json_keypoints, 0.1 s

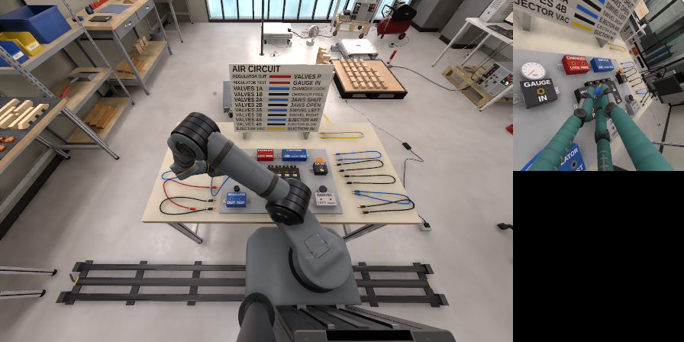R 484 206 169, 47 -73 -50, 27 -43 86, 15. Base. Head 0 57. Camera 10 170 816, 54 0 -84, 0 -100 0
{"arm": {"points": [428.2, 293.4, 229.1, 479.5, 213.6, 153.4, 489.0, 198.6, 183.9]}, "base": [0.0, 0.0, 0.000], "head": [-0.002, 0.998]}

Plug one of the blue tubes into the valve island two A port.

{"arm": {"points": [428.1, 292.6, 229.4, 481.5, 209.6, 160.3, 486.9, 201.1, 177.5]}, "base": [0.0, -8.9, 0.000]}
